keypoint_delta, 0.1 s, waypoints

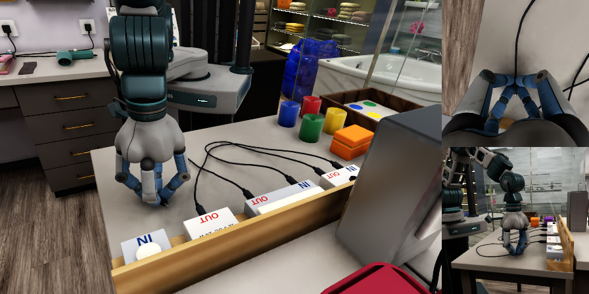R -104 341 382, 0 100 0, 100 0 10, 15, tips 0 -17 156, 14 0 155, 0 17 156, -17 0 156. Base. Camera 360, 3 53 85, 100 -5 0

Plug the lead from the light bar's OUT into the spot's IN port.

R500500500486501499514501501t500491501i511500502m500508502r492500502 B500500500
